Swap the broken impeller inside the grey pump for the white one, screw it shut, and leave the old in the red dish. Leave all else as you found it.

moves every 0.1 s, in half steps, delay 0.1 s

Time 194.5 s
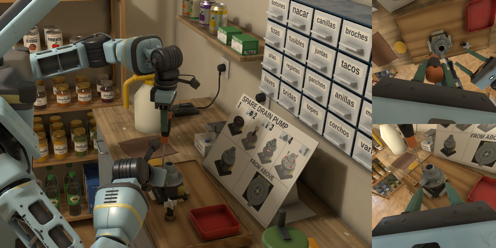C525 R485681552530552580594500465055e455676436 L490655581501600500488500401033e432611629

L502506503500450500500
L503506508500400500500
L501506509500382500500
L498504508500380500500
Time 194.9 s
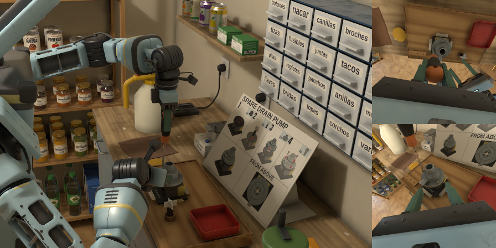C525 R485681552530552580594500465055e455676436 L490655582500600500534500406033e431611629

L495504508500380500500
L495504508500382500500
L493504504500386500500
L492504503500386500500e493488507
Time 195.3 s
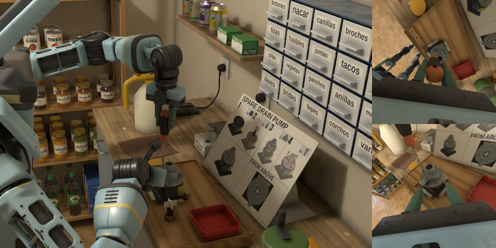C525 R485681552530552580594500465055e455676436 L489655583500600500594500466033e430610631

L493504500500384500500e493486507
L493504500500384500500
L493504497500384500500
L492504495502386499500
